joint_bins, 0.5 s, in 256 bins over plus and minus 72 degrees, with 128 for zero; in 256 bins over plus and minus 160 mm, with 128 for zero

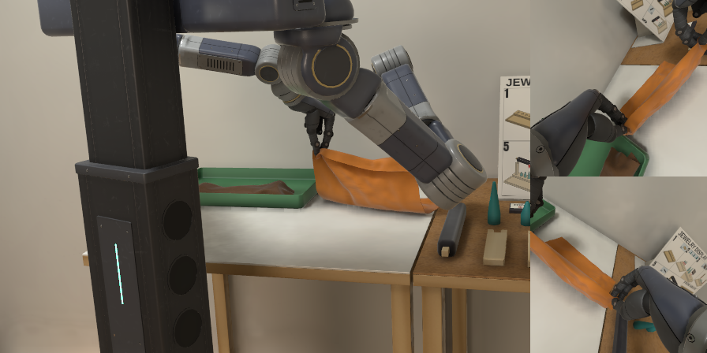R joints 31 49 -60 101 26 -89 34, 537 -115 916, 1 0 -100, 99 12 1, 0, tips 16 43 122, 24 55 125, 7 55 124, -10 43 56, -22 42 51. L joints 41 93 -102 100 59 -54 58, 538 115 918, 1 0 -100, -97 26 -1, 0, tips 15 -36 126, 25 -48 125, 8 -49 127, -10 -43 56, -22 -42 51. Torso joints 548. Base. Camera -875 -887 1281, 75 62 -24, 63 -78 -7

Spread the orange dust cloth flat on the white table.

161 91 94 150 100 137 124 0 128 128 128 128 128 128 128 128 128 128 128 128 128 128 128 138 107 109 151 86 122 154 1 128 128 128 128 128 128 128 128 128 128 128 128 128 128 128 129 128 128 128
